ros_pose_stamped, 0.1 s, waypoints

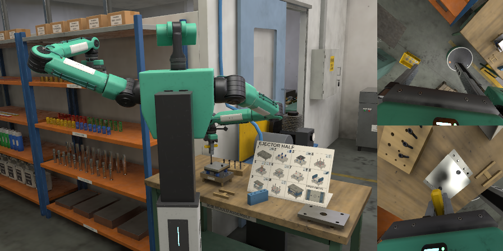R 472 -124 184, 0 0 -100, -93 -36 0, 15. L 301 504 642, 0 0 -100, 0 -100 0, 110. Base. Camera -1424 -196 773, 97 11 -22, 10 -99 -4
right_pose: {position: {x: 0.4719, y: -0.1241, z: 0.1837}, orientation: {x: -0.826, y: 0.564, z: 0.001, w: 0.002}}
right_gripper: {position: 0.0155}
left_pose: {position: {x: 0.3008, y: 0.5043, z: 0.6423}, orientation: {x: 1.000, y: 0.000, z: -0.001, w: 0.001}}
left_gripper: {position: 0.1100}
base: {forward: 0.0000, left: 0.0000, turn_left: 0.000}

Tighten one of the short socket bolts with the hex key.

right_pose: {position: {x: 0.4718, y: -0.1241, z: 0.1843}, orientation: {x: -0.984, y: 0.180, z: 0.000, w: 0.002}}
right_gripper: {position: 0.0000}
left_pose: {position: {x: 0.3009, y: 0.5038, z: 0.6425}, orientation: {x: 1.000, y: 0.000, z: 0.000, w: 0.001}}
base: {forward: 0.0004, left: 0.0007, turn_left: 0.000}
